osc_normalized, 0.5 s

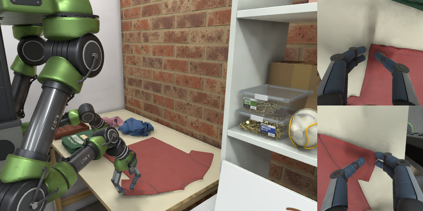R 247 -179 29, 0 0 -100, -99 15 0, 23, tips 0 -21 145, 12 19 147, -12 19 147. L 320 166 30, 0 0 -100, 100 9 0, 20, tips 0 19 146, 12 -18 146, -12 -18 147. Base. Camera -162 -878 587, 61 75 -27, 77 -63 0

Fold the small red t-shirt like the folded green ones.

[-0.010, 0.003, -0.058, 0.000, 0.000, 0.000, 0.64, 0.000, 0.000, 0.000, 0.000, 0.000, 0.000, 0.000, 0.000, 0.000, 0.055, -0.005, -0.057, 0.000, 0.000, 0.000, 0.69, 0.000, 0.000, 0.000, 0.000, 0.000, 0.000, 0.000, 0.000, 0.000, 0.000, 0.000, 0.000]
